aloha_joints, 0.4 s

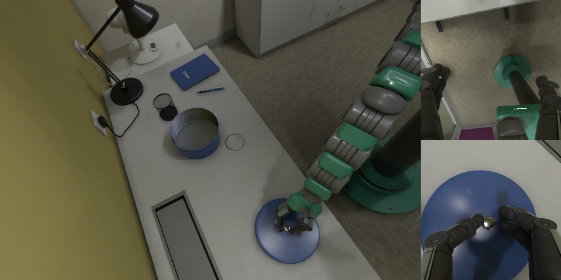R joints -14 22 -9 13 7 9 68, 841 170 46, 52 25 -82, 70 -68 23, 20, tips 0 -18 144, 12 18 146, -12 18 146. L joints 2 3 5 21 -10 28 79, 514 284 347, 0 0 -100, -14 -99 0, 126, tips 0 75 145, 12 -74 147, -12 -74 147. Camera 996 252 854, -5 -51 -86, -93 35 -15
[0.040, 0.060, 0.087, 0.368, -0.172, 0.495, 1.374, 1.00, 0.000, 0.075, 0.145, 0.012, -0.074, 0.147, -0.012, -0.074, 0.147, -0.253, 0.379, -0.158, 0.232, 0.128, 0.150, 1.184, 0.16, 0.000, -0.018, 0.144, 0.012, 0.018, 0.146, -0.012, 0.018, 0.146]

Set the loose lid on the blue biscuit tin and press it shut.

[0.040, 0.060, 0.087, 0.368, -0.172, 0.495, 1.374, 1.00, 0.000, 0.075, 0.145, 0.012, -0.074, 0.147, -0.012, -0.074, 0.147, -0.253, 0.383, -0.157, 0.234, 0.126, 0.143, 1.191, 0.13, 0.000, -0.020, 0.145, 0.012, 0.012, 0.147, -0.012, 0.014, 0.146]
